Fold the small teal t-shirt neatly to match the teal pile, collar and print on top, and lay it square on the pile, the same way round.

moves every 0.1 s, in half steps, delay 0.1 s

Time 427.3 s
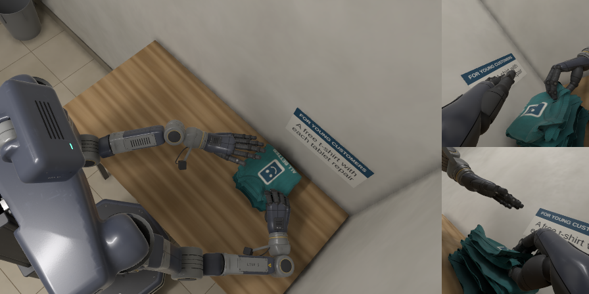C567 R574822340497557582498418557002t517542622i522560626m505560625r487556622l472555609e506799280 L546807367566574488427567512028t555396574i526359600m505347601r482355597l461377585e420806368

Ll499499498
hold
hold
Ll500499499
hold
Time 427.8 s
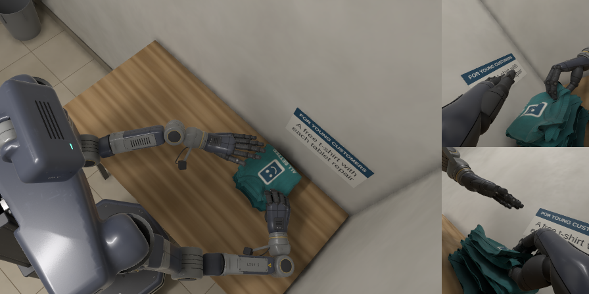C567 R574822340497557582498418557002t517542622i522560626m505560625r487556622l472555609e506799280 L546807367566574488427567512028t555396574i526359600m505347601r482355597l460378586e420806368

hold
Ll500498498
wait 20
L502500499501500502500
L503504498
L505506497
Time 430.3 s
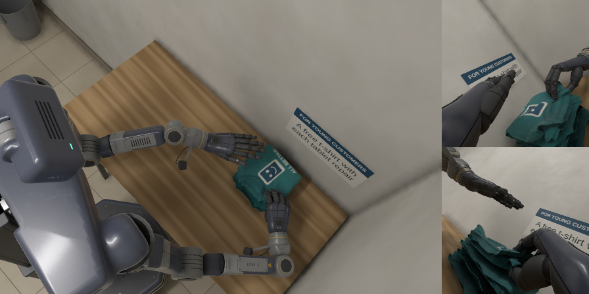C567 R574822340497557582498418557002t517542622i522560626m505560625r487556622l472555609e506799280 L547807367566574488427567513028t555396574i526359600m505347601r482355597l460376584e420806368

L507506496
L505506497501500502500
L505506497
L505506497498498501500
L505506497498498501500
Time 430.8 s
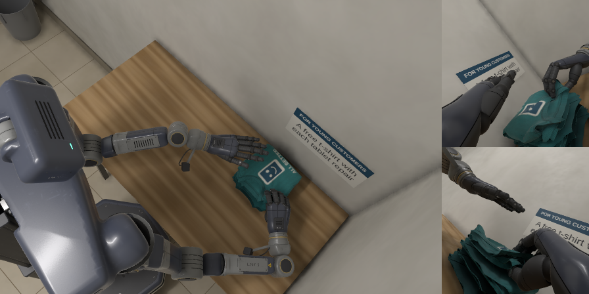C567 R574822340497557582498418557002t517542622i522560626m505560625r487556622l472555609e506799280 L549809366565575489426566513028t555396574i526359600m505347601r482355597l460376584e422806369

L505504497
L505504497501500502500
L505506497
L506506499
L505506497500498500500
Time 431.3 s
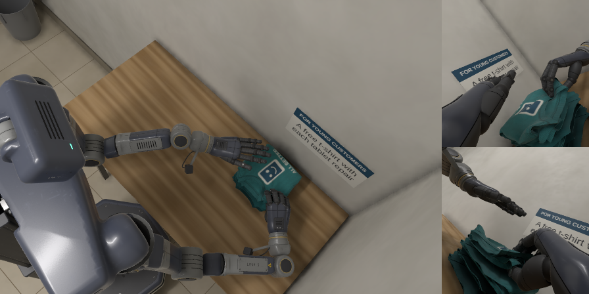C567 R574822340497557582498418557002t517542622i522560626m505560625r487556622l472555609e506799280 L551811365564576489425565512028t555396574i526359600m505347601r482355597l460376584e424805369

L505506497501498502500
L505506497
L505506497
L505506497
L505506497501500502500
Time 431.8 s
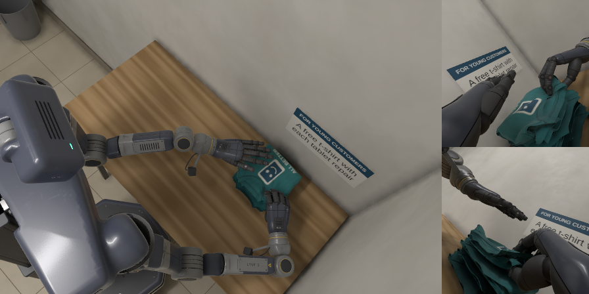C567 R574822340497557582498418557002t517542622i522560626m505560625r487556622l472555609e506799280 L554814364563577490424564512028t555396574i526359600m505347601r482355597l460376584e426805369

L505506497
L505506497499498503500
L505506497
L504504500
L503506498501500502500
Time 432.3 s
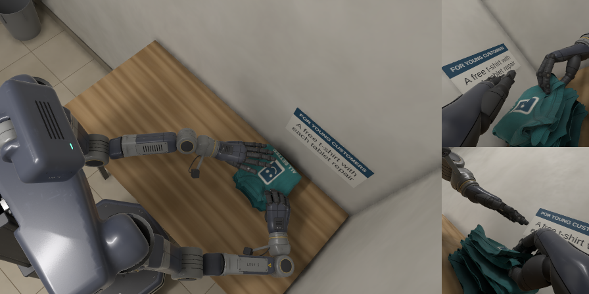C567 R574822340497557582498418557002t517542622i522560626m505560625r487556622l472555609e506799280 L556816364562578490423563511028t555396574i526359600m505347601r482355597l460376584e428804368

L505506497
L505506497500498500500
L505506497500498500500
L505506497501500502500
L503506498501500502500
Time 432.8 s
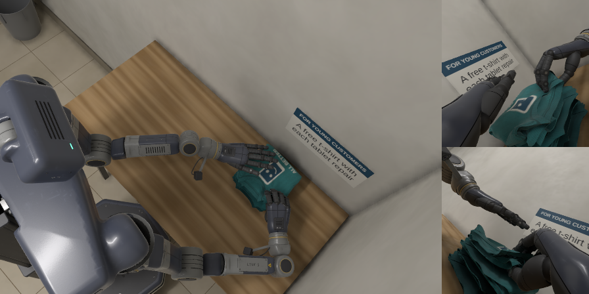C567 R574822340497557582498418557002t517542622i522560626m505560625r487556622l472555609e506799280 L558818363561579491422562511028t555396574i526359600m505347601r482355597l460376584e430804368

L503508498501498502500
L503508498
L505506497499500503500
L505506497499500503500
L503506498
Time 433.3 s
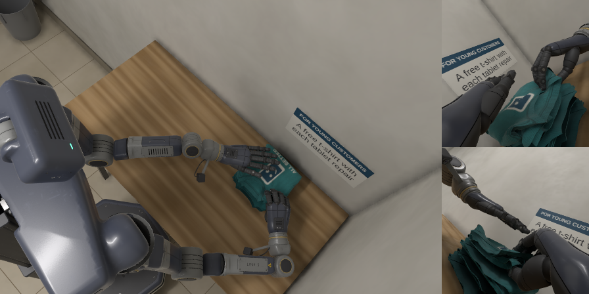C567 R574822340497557582498418557002t517542622i522560626m505560625r487556622l472555609e506799280 L560821362559580492420560510028t555396574i526359600m505347601r482355597l460376584e432803368

L502508496501498502500
L502508496
L502508499
L502508499501498502500
L502508499
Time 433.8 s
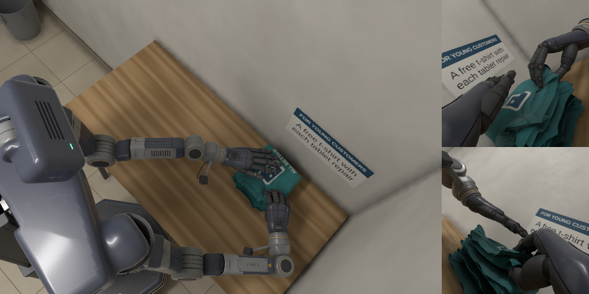C567 R574822340497557582498418557002t517542622i522560626m505560625r487556622l472555609e506799280 L561823362558581493420559510028t555396574i526359600m505347601r482355597l460376584e433802367

L502508499499500503500
L500508500499498503500
L500508500501498502500
L499510498502500503500
L497510499
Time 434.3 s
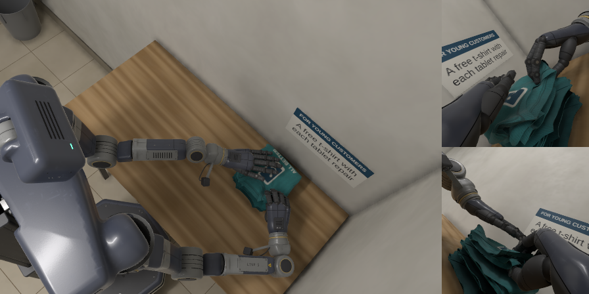C567 R574822340497557582498418557002t517542622i522560626m505560625r487556622l472555609e506799280 L562826361556583494418556509028t555396574i526359600m505347601r482355597l460376584e435802366

L497510499
L497510502500498500500
L498510501
L497510499
L497508499
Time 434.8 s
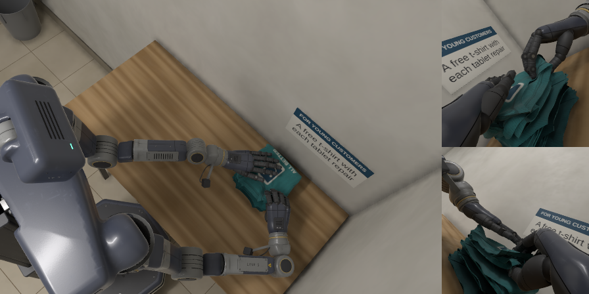C567 R574822340497557582498418557002t517542622i522560626m505560625r487556622l472555609e506799280 L562829361555583495417555509028t555396574i526359600m505347601r482355597l460376584e435802366

L496510500
L496510500
L497508499
L497508499
L496508500
